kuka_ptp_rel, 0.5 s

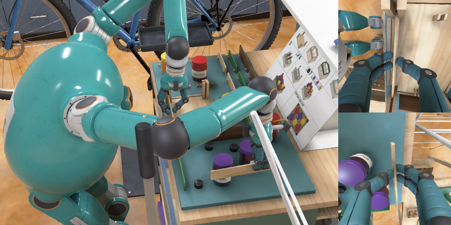R joints 130 84 -100 98 -74 89 -55, 512 -345 990, 1 -10 -100, 4 -99 10, 0, tips 0 -8 144, 12 8 146, -12 8 146. L joints 147 45 -106 123 -57 59 91, 314 13 937, -12 0 -99, 99 0 -12, 5, tips 0 12 145, 12 -10 146, -12 -10 146. Torso joints 411. Base. Camera 178 -1278 1935, 8 78 -62, 99 -13 -4

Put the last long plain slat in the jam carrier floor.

R: PTP_REL {A1 7.08, A2 -11.63, A3 7.12, A4 2.51, A5 6.13, A6 6.01, A7 -11.24}
R: SET_thumb({thumb_x 0.0, thumb_y -0.3, thumb_z 1.0})
L: PTP_REL {A1 2.78, A2 11.52, A3 2.67, A4 -4.68, A5 6.67, A6 13.02, A7 -11.89}
L: GRIP(11.4)
L: SET_thumb({thumb_x 0.0, thumb_y 2.8, thumb_z 0.2})
L: SET_index({index_x 0.0, index_y -1.3, index_z 0.0})
L: SET_middle({middle_x 0.0, middle_y -1.3, middle_z 0.0})
